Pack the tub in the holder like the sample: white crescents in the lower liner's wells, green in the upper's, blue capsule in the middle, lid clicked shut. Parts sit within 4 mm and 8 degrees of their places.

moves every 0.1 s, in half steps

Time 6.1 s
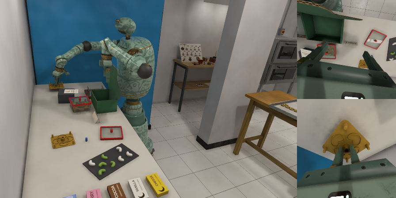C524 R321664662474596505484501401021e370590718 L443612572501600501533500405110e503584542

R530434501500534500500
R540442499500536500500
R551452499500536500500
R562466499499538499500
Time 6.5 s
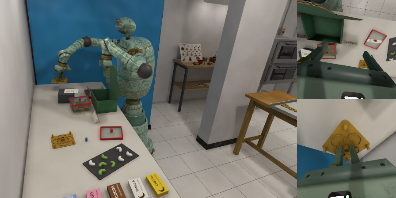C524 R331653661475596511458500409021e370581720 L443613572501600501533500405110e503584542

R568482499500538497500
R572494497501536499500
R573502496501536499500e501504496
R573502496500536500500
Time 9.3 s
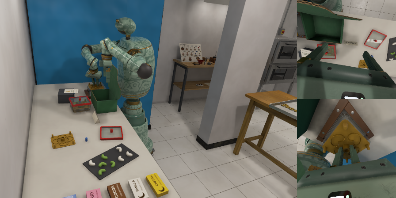C524 R405657657505596527402500518021e374597708 L443613572501600501533500405110e503584542

R500506500
R500510500
R501516501
R501514501
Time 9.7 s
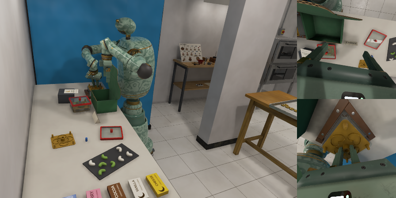C524 R405661657505596527402500518021e374598708 L443613572501600501533500405110e503584542

R500506500
hold
hold
R501514501
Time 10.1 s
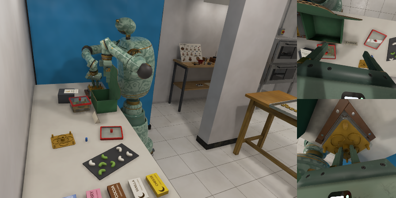C524 R405661657505596527402500518021e374599708 L443612572501600501533500405110e503584542

R501530501
R501540501
R501544501
R500538500
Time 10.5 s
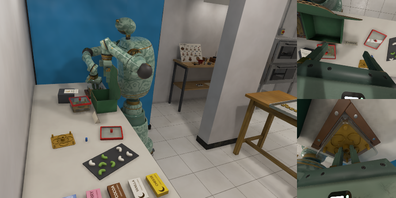C524 R405670657505596527402500518021e376603708 L443613572501600501533500405110e503584542

R500528500
R500518500
R501510501
hold
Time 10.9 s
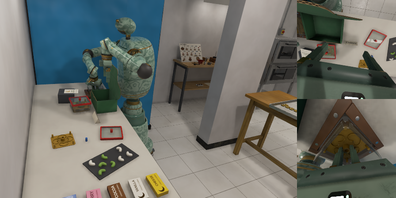C524 R405674657505596527402500518021e376606708 L443612572501600501533500405110e503584542

R500500500500500500510
hold
hold
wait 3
R501466501 L504506493500498500460
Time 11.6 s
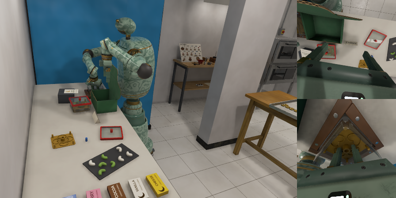C524 R405674657505596527402500518031e376606707 L443612572501600501533500405110e503584542

R497432503e489464506 L507512481500498500460
R482412502496500501500e483452517 L511520469500498500460
R463412504490500502500 L513526457499498501479
R436426505487500502500 L513534446499498501500
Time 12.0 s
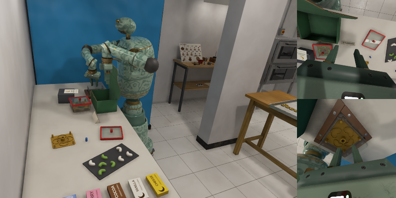C524 R401657657504597523402500518031e373596711 L444617566501600501534501406049e513573546

R415444507486500503500 L516540437499496501500
R403456509486500503500 L518544432499494499500
R398462510484500502500 L520546430499496499500
R397464509483500503500 L520544433499496501500
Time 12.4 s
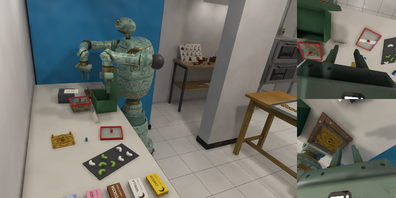C524 R384647659503599513402500518031e370588724 L447626553501600501537501407049e520569550

R403464509485500505500 L519540437499496501500
R411468509487500504500 L516536446497496500500
R427474507489500503500 L512528459
R458484504 L505514477500498500500
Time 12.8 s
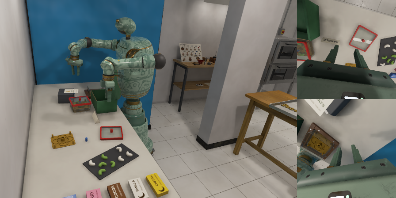C524 R362640660501600501402501517031e369584732 L451635539500600500540500408049e522569551

R486494503
L501500501
hold
hold
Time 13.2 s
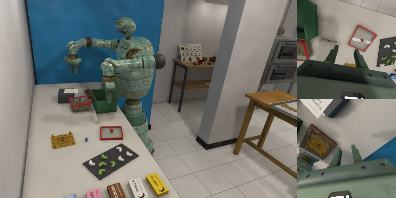C524 R360639661500600501402500518031e369584732 L451636538500600500540500409049e522569551

hold
R503500500
L500496503
hold
R501500501
L500500500
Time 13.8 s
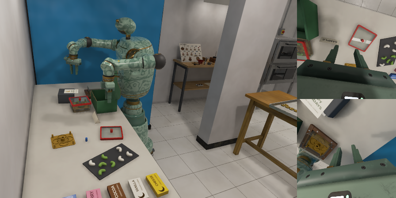C524 R360639661500600501402500518031e369584732 L451635539500600500541500409049e522569551

hold
R500494500 L501494501e499486501
R501478501499500501500e506468503 L501480501e496446504
R501460501e511440500 L501462501499500501500e490412507
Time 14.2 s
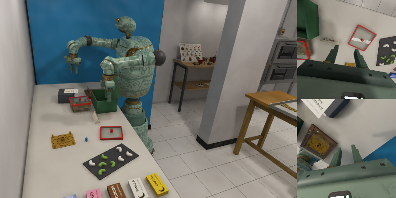C524 R360636661500600500402500517031e369581732 L451632539500600500541500409049e521564551

R501452501e514428497 L501452501e487400510
R503454500e514430497 L501452501e485404510
R500464500e513440496 L500462500e482416507
R497476500e510456496 L497476500e479434507
